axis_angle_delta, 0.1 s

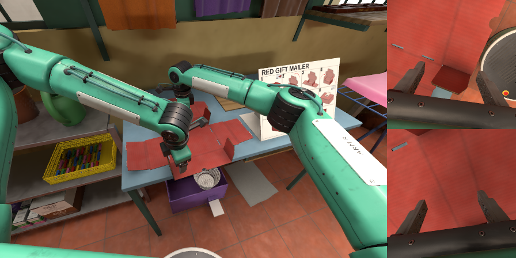R 668 89 65, -1 -1 -100, 98 22 -1, 85. L 442 86 75, 20 9 -98, -84 -49 -22, 86. Base. Head 4 44. Camera 138 7 515, 71 5 -70, 7 -100 0

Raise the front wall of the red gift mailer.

right position: 0.4 0.8 -2.2; rotation: 0.04 0.01 1.00 6.1
left position: -0.2 -1.5 -2.2; rotation: 0.18 -0.08 -0.98 6.4; gripper: 9.0
base: 0.0 0.0 0.0
